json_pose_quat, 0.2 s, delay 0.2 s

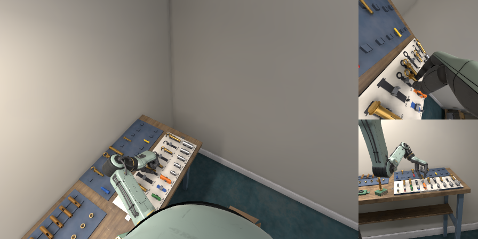R 440 259 67, -4 -34 -94, 97 -26 5, 0, tips 19 43 149, 22 66 150, 8 54 76, -13 52 67. Base. Camera 106 21 910, 63 18 -76, 27 -96 0
{"arm": {"position": [0.440, 0.259, 0.067], "rotation": [0.122, 0.783, 0.598, -0.121], "gripper": 0.000, "thumb": [0.019, 0.043, 0.149], "index": [0.022, 0.066, 0.150], "middle": [0.008, 0.054, 0.076], "ring": [-0.013, 0.052, 0.067]}, "base": [0.000, 0.000, 0.000]}

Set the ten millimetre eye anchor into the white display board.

{"arm": {"position": [0.441, 0.255, 0.061], "rotation": [0.124, 0.794, 0.582, -0.124], "thumb": [0.021, 0.056, 0.145], "index": [0.024, 0.053, 0.146]}}
